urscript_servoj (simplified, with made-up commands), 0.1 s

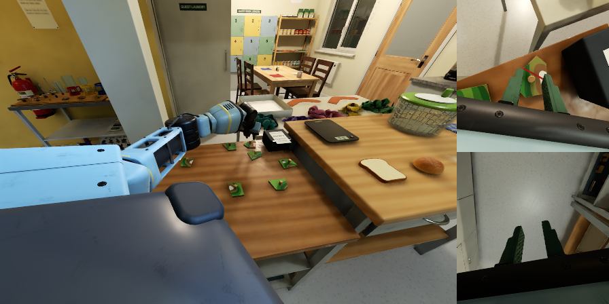R joints 126 76 -76 123 -76 107 -131, 385 -365 241, 0 0 -100, 0 100 0, 30. L joints 99 52 -70 49 63 -60 -148, 677 598 59, 43 25 -87, 52 -86 1, 31. Torso joints 396. Base. Head 56 38. Camera 167 71 513, 45 65 -61, 83 -56 0
right: servoj([2.1977, 1.3249, -1.3253, 2.1459, -1.3254, 1.8706, -2.2787])
right: rq_move(186)
left: servoj([1.7303, 0.9028, -1.2268, 0.8631, 1.1071, -1.0535, -2.5900])
left: rq_move(184)
set_torso([0.396])
set_base([0.000, 0.000, 0.0000])
set_head([0.9706, 0.6610])

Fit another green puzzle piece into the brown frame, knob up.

left: servoj([1.7205, 0.8978, -1.2262, 0.8544, 1.1065, -1.0418, -2.5901])
set_base([0.000, 0.000, 0.0001])
set_head([0.9694, 0.6612])
